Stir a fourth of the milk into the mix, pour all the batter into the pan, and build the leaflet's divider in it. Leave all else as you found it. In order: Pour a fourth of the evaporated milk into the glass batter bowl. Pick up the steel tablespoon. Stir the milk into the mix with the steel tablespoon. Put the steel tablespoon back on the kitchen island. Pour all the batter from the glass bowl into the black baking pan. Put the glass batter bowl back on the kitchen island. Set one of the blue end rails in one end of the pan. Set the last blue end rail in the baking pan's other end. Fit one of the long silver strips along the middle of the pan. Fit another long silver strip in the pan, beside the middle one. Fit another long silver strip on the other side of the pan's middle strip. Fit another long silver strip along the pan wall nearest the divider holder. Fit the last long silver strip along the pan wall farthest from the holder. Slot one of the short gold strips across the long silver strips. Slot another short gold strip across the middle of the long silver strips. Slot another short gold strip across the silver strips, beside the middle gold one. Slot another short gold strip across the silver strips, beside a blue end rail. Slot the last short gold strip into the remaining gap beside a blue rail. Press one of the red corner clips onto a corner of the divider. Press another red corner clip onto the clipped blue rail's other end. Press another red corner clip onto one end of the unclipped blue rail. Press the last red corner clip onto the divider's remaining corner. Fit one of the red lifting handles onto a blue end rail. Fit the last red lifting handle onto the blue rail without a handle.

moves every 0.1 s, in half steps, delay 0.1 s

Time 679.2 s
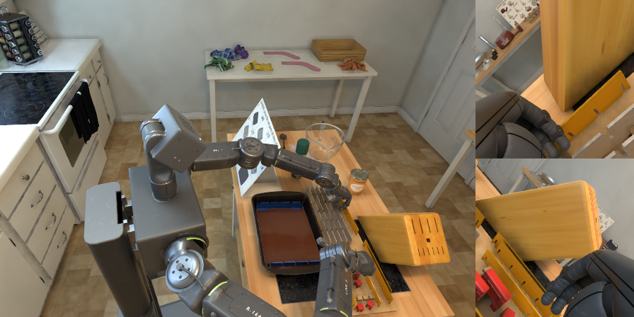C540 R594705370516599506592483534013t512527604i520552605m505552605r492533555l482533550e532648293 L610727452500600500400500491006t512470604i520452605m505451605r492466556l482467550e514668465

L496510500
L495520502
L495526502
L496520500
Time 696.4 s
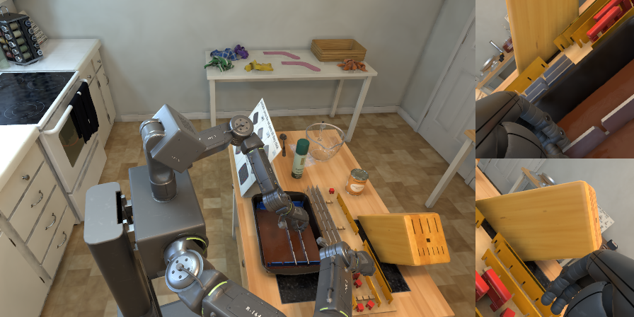C540 R594705370516599506592483534013t512527604i520552605m505552605r492533555l482533550e532648293 L564733428508600501401508488002t512468605i520454606m506453605r491464547l482465543e504657484

Li500496500m499496500l501502503
Lm499498500r500502506l500502504
Lr500500504l500501502
Lr500500503l500500501
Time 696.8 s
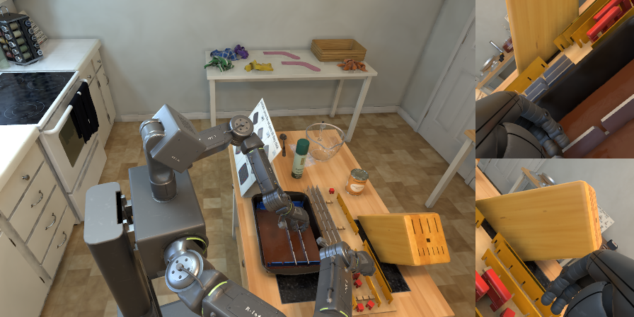C540 R594705370516599506592483534013t512527604i520552605m505552605r492533555l482533550e532648293 L564733428508600501401508488010t512472604i520450605m505449605r491465550l482467546e504657484

Lr500500502l501500501
hold
Lr500500502l500500501
Ll500500501
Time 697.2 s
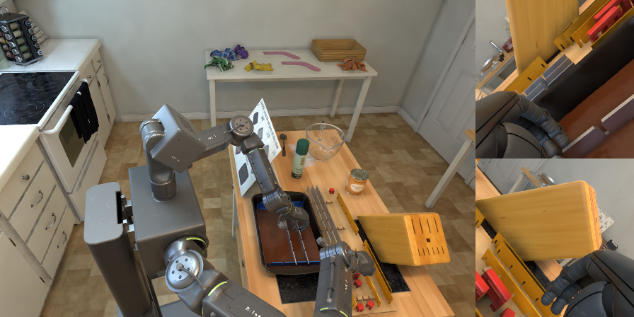C540 R594705370516599506592483534013t512527604i520552605m505552605r492533555l482533550e532648293 L564733428508600501401508488011t512472605i520449605m505449605r491466554l482467547e504657484

Lr500500501l500500501
L497496501l500500501
L497478501r500501501l500500501
L501456503t500498500i500502500m500502500l501500502
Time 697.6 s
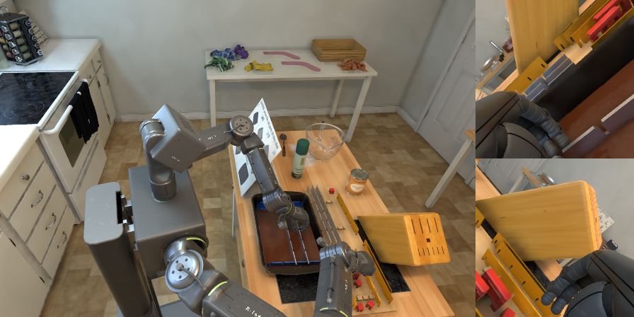C540 R594705370516599506592483534013t512527604i520552605m505552605r492533555l482533550e532648293 L564733428508600501401508488011t512472605i520449605m505449605r491466555l482467549e504657484

L514430513t501493498i499503499m500502499r500501500l501500501
L533418524501500503500t500498500i500501500m500501500
L560436542499502506500t501492498i499503499m500503499r500500499e493460501
L586464558499502508500t502485494i499507497m500507497r500500498l500500498e501480494
